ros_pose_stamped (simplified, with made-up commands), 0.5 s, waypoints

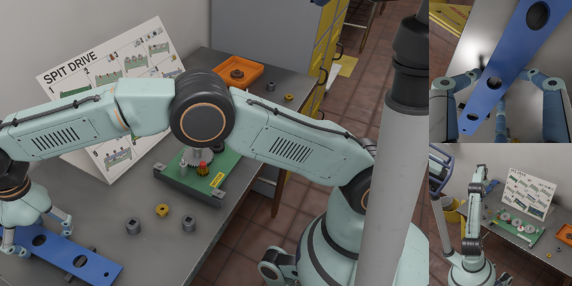R 514 385 881, -1 0 -100, 8 -100 0, 71, tips 0 -45 146, 36 22 146, -37 22 146. Base. Camera 9 547 1499, 36 -65 -67, -87 -50 1
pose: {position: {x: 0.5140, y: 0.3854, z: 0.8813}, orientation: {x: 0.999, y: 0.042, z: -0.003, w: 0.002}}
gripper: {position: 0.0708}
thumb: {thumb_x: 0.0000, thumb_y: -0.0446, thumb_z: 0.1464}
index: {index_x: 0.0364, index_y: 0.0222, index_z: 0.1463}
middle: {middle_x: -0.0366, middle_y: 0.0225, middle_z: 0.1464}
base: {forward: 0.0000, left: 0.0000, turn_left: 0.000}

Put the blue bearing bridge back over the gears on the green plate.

pose: {position: {x: 0.5140, y: 0.3852, z: 0.8884}, orientation: {x: 0.999, y: 0.042, z: -0.003, w: 0.002}}
gripper: {position: 0.0510}
thumb: {thumb_x: 0.0000, thumb_y: -0.0330, thumb_z: 0.1452}
index: {index_x: 0.0294, index_y: 0.0132, index_z: 0.1446}
middle: {middle_x: -0.0288, middle_y: 0.0137, middle_z: 0.1450}
base: {forward: -0.0001, left: 0.0000, turn_left: 0.000}
